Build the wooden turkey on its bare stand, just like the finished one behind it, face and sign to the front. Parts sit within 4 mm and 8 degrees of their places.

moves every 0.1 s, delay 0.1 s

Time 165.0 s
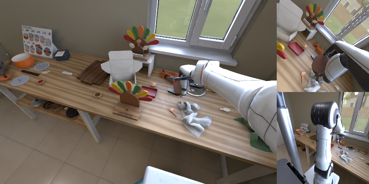C546 R555626382508598518503481598058t522513677i521619678m509564589r486561579l469559573e543532242

R450496486507484495500
R450498486507484495500
R449499486507484496500
R448501487507483496500
R449503488507484496500
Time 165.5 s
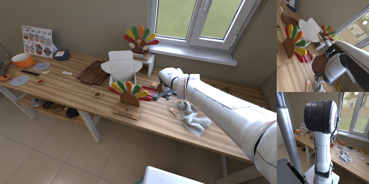C546 R529625376511593535472470591058t522513677i521619678m509564589r486561579l469559573e546533230

R452506490506485496500
R456507492506486497500
R456510493506486497500
R454515495506485497500
R454520497506484495500
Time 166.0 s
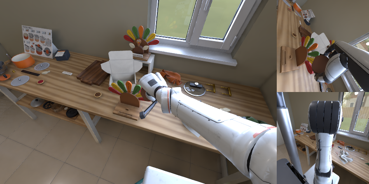C546 R504631373509586550443463574058t522513677i521619678m509564589r486561579l469559573e548533233

R457526500506484493500
R462529502507485491500
R469529504507486490500
R474528505507487489500
R477528506508489488500
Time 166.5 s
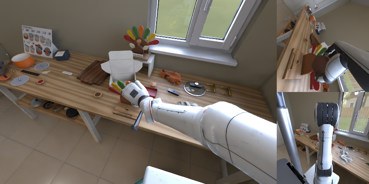C546 R488644375511578561422469554058t522513677i521619678m509564589r486561579l469559573e542531252

R481527506509490487500
R483526506509491486500
R485524506508492486500t501531497
R487524506508493486500
R489522506509494485500
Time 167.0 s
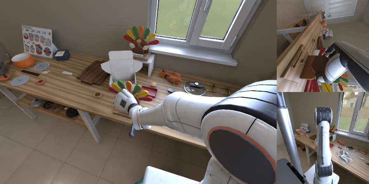C546 R480657380520563575409485538058t522513677i521619678m509564589r486561579l469559573e531535270

R490520505508495485500
R492519503506496488500
R495519502504497492500
R498515501503498496500
R499507500
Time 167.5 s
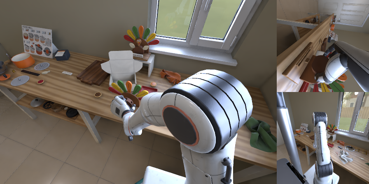C546 R476667382527550582405500531058t522513677i521619678m509564589r486561579l469559573e521541281

R500500499
hold
hold
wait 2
R501500500
hold
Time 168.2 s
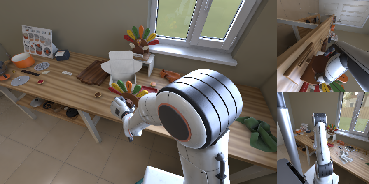C546 R476668382526550582405499531058t522513677i521619678m509564589r486561579l469559573e521541281

hold
Rt500531496
hold
R501499499
R502505502501499500500
R503512506502499500500
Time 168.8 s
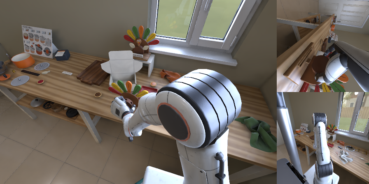C546 R476668383526550583405499531057t521513677i521619678m509564589r486561579l469559573e520542282

R502513506
R501509502
R501506499
R501505499
hold
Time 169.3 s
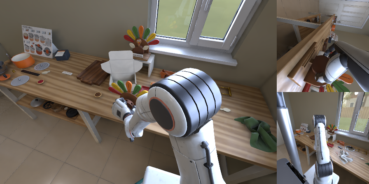C546 R477674385526549583405499530057t521513677i521619678m509564589r486561579l469559573e517545288

hold
hold
R501502499
R501506500
R501508500
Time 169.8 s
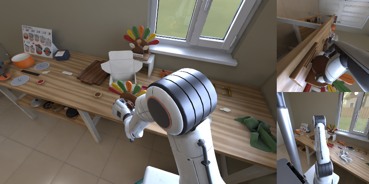C546 R477676385526549583405499530057t521513677i521619678m509564589r486561579l469559573e517546289

R501507499t501523498i502477498
R501504499t500508500i500492500
Rt500499500i500501500
Ri500501500
R501500500t501499500i501502500
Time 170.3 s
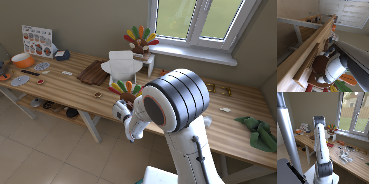C546 R477678385526549583405499530061t521510676i521621678m509564589r486561579l469559573e515548290

Rt500498500i500502500
Rt500495500i500505500m500499503r500499502l500499502
Rt500495500m500499508l500500504
Rt500498500m500497510r500497508l501497507
Rm500499510r500498505l501498504
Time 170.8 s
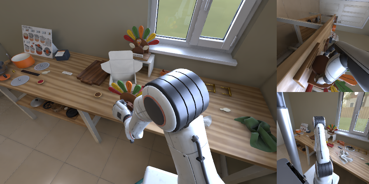C546 R477678385526549583405499530067t521506677i521626678m509562596r486560583l469558576e515548290

Rm500500508r500498509l502496505
Rm500501506r500499507l501498504
Rr500499506
Rr500500503l501500502
Rl501501502
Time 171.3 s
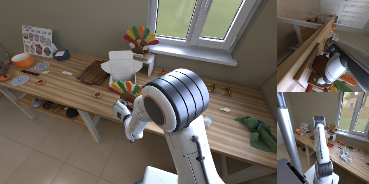C546 R477678385526549583405499530067t521506676i521626678m509562605r486557593l470555583e515548290

R500499498r500500501
R498497491l500501501
R496493484
R496485481501501499500
R497477481502502499500
R500464486505503499500
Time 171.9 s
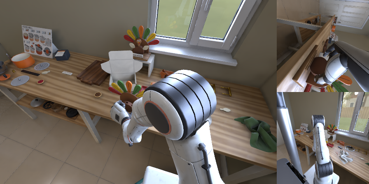C546 R475672377527547584405499531067t521506677i521626678m509562605r486557594l470556584e516543283

R506455492506504499500t500503500i500497500
R512449496506507500500t500509500i500491500
R516448499506509501500t500512500i500488500
R520449501506510501500t500511499i500488495
R524451504506511502500t500510494i500488487
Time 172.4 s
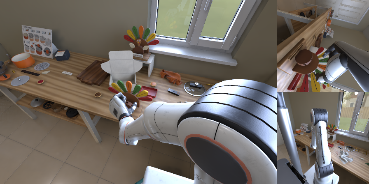C546 R481646375537539585410494542049t521517676i521614677m509562605r486557594l470556584e529534265

R529453507505512503500t501510487i502489481
R533456509503512503500t501508485i501496491
R537459512502513503500t500503491i501497493
R540463514501513504500t501504492i500501502
R543470517500513505500t501505494i501496495
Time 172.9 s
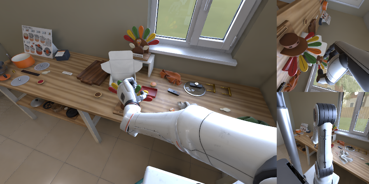C546 R500624380552538577421486560032t522529661i523603660m509562605r486557594l470556584e542531250

R547476520499513505500t501502497i500499498
R550484522498513506500t501500499
R552490523497512507500
R552496522496511507500t500499499i500501500
R553499522496511508500
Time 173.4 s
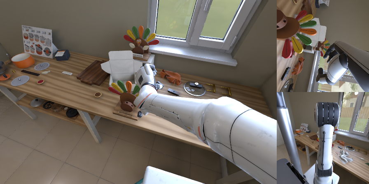C546 R526617391561549562438481576030t524531657i523602658m509562605r486557594l470556584e544531247

R553504521496510509500t499500500
R553507520495509509500
R553510519495509510500
R553512517495509512500
R554515515495508513500
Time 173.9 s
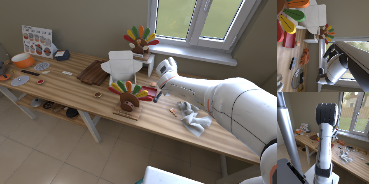C546 R554622401559567545456480588030t523531657i523602658m509562605r486557594l470556584e543532254

R554516513495508513500
R554518511495509514500
R553518510496509516500
R552519508496509517500
R551520505497508516500
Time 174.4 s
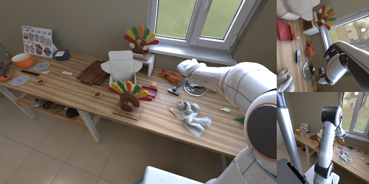C546 R581633406543585530476479595030t523531657i523602658m509562605r486557594l470556584e548534268

R550521504497508517500
R548520503498507517500
R548521501498507517500
R549523498499507517500
R550525496499506517500
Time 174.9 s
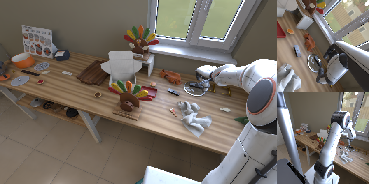C546 R606647407516596521495480598030t523531657i523602658m509562605r486557594l470556584e561540282

R550526494499505517500
R549527491499504517500
R549529488499503517500
R548529485498502517500
R547529483498502517500
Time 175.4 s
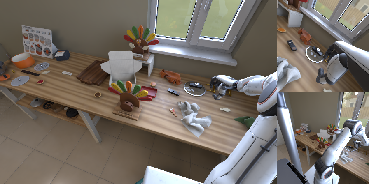C546 R631663402485597517507484599030t523531657i523602658m509562605r486557594l470556584e584554292

R545529480498503516500
R544529478498503516500
R542529477498502515500
R538527476498502514500
R530521479498502511500
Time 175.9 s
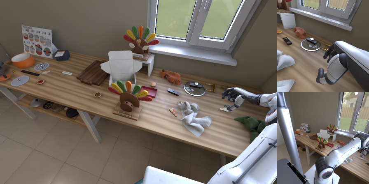C546 R653678390457590513514492599030t523531657i523602658m509562605r486557594l470556584e606578294

R522515483499502508500
R511507491
hold
hold
hold
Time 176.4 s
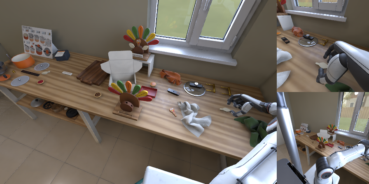C546 R659682386451586513516494598030t523531657i523602658m509562605r486557594l470556584e612586293

R499499500
hold
R499504502
R500513507
R500519509
R500519508
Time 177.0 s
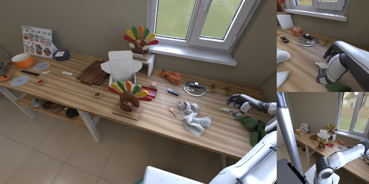C546 R659686388451586513516495599030t523531657i523602658m509562605r486557594l470556584e613591295

R500514504
R499511501500501500500
R499509500
R499507500
R499505499
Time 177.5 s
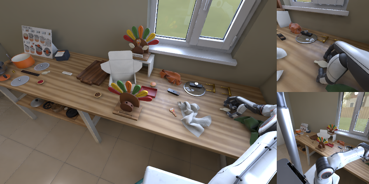C546 R659693390451586513517495598030t524531656i523602658m509562605r486557594l470556584e614596296

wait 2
Rt497500501
hold
R498501499t499505499i501495498
R498497499
R498495499
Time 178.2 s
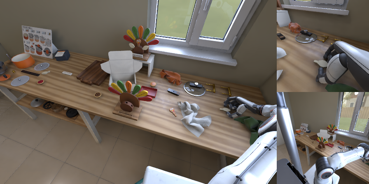C546 R659694390451586512517496598025t524534655i524599656m509562605r486557594l470556584e614596296

Ri501495500
Rt500505500
Ri500495500
Ri500495500
Rt500502500i500495500
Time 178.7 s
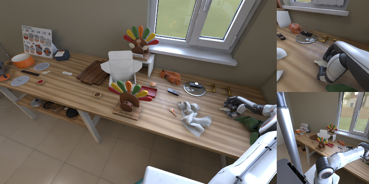C546 R659693390451586513517495598016t524540655i524592656m509562605r486557594l470556584e614595296

Rt501502500i501495500
Rt501502500i501495500
Rt500501499i500498499
Rt500506497i501493497m500500497r500500496l500500497
Rt501512495i502489494m500499495l501500496
Rt501513495i502488494r500500496l501501496
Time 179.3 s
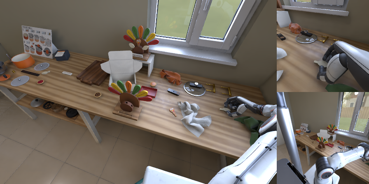C546 R659693390451586513517495598014t524540655i525589657m509562602r486557591l470556582e614595296

Rt501515495i502486494m500500495r500500496l501501496
Rm500500495r500500496
Rt501515494r500501496l501501497
R497499499m500500496r500501496l500501497
Rm500500496r500501496l500501497
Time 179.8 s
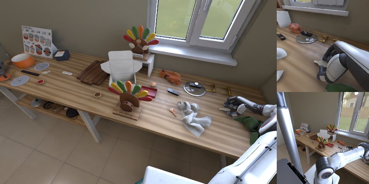C546 R659693390451586513517495598014t525540655i525589657m509561595r486558585l470557577e614595296

hold
R499499500m500501496r499501497l500501497
hold
R499497500
R499491499m500502498r500502498l500501499
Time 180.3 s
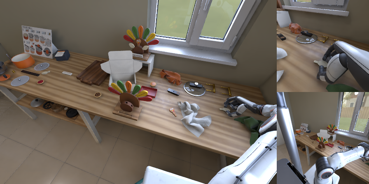C546 R659692390451586513517495598014t525540655i525589657m509562590r486559581l469559573e613594296

R498483500
R492476503499498498500
R482473507497494497500
R469470512496490494500
R459470516495487492500
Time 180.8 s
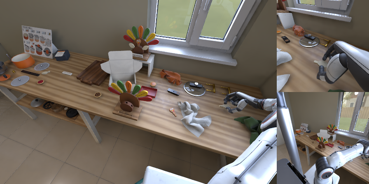C546 R652681392454589507509497600015t525540655i525589657m509564589r486560580l469560572e608585297

R452469518494485491500
R451470517494485490500
R451469516495485490500
R451470514495486490500
R450471512495486490500
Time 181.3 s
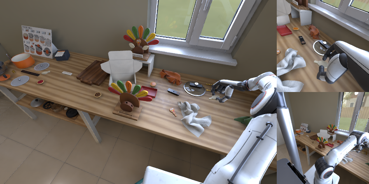C546 R627666400473596488484508598015t525540655i525589657m509564589r486560580l469560572e591569302

R449470511496486490500
R449471509496486491500
R449472508497486491500
R449472506497486490500
R448472504497486490500
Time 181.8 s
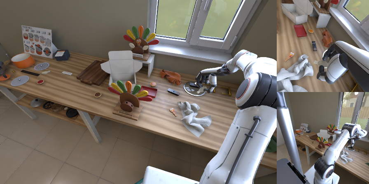C546 R601651405496597478462519590015t525540655i525589657m509564589r486560580l469560572e574557302

R448473503498486490500
R448475501499487490500
R448475499499487490500
R447475497499486490500
R447476496499486490500
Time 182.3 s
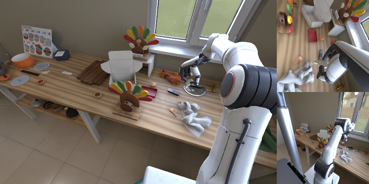C546 R574637405522595478445531578015t525540655i525589657m509564589r486560580l469560572e557548298

R448477494500487490500
R447478492501487490500
R447479490501487491500
R447481490501487491500
R447482488501487490500
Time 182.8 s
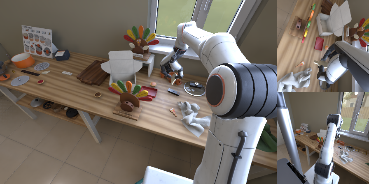C546 R547626402545589488434541563015t525540655i525589657m509564589r486560580l469560572e544542290

R446484487501486490500
R446485486502486491500
R447488485503486491500
R446490484503486490500
R446494483503486490500
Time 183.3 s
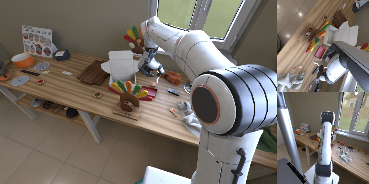C546 R518618396562578506429552547015t525540655i525589657m509564589r486560580l469560572e534539282

R446498483503486491500
R447503484503486491500
R447509486504485490500
R448516488504485490500
R450522490504485490500
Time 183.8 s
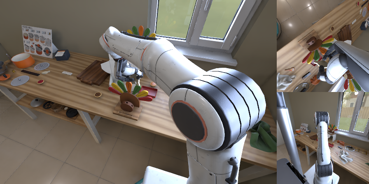C546 R489621389571564530430564532015t525540655i525589657m509564589r486560580l469560572e523540280

R453528493504486490500
R457533496504486490500t500515494i503485493r499501499
R460538500504486490500
R465541503505487490500
R470544505505487491500
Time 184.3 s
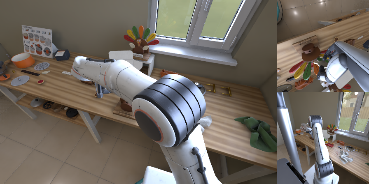C546 R466639390572545552438575521015t524540655i525589657m509564589r485561579l469560572e508548285

R473547506504487492500
R478548506503488493500
R483546505502489493500
R494537503502491495500
R503524500501495498500
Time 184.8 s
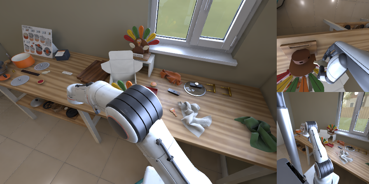C546 R454662393566532568446583514015t524540655i525589657m509564589r485561579l469560572e495560291

R507511499
R504503499500499501500
hold
hold
hold
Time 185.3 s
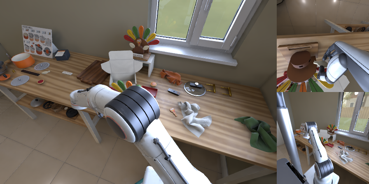C546 R455665393565532569446583513015t524540655i525589657m509564589r485561579l469560572e495560291

hold
R502499500
R503499500
hold
R502499499
hold
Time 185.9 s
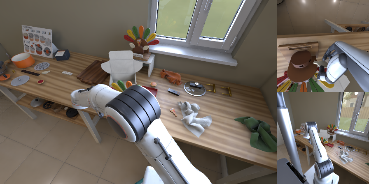C546 R456665393565532569446583513015t524540655i525589657m509564589r485561579l469560572e495560291

hold
R506502497500499503500
R510505495500499505500
R511505495500499504500
R509504496
R507503497
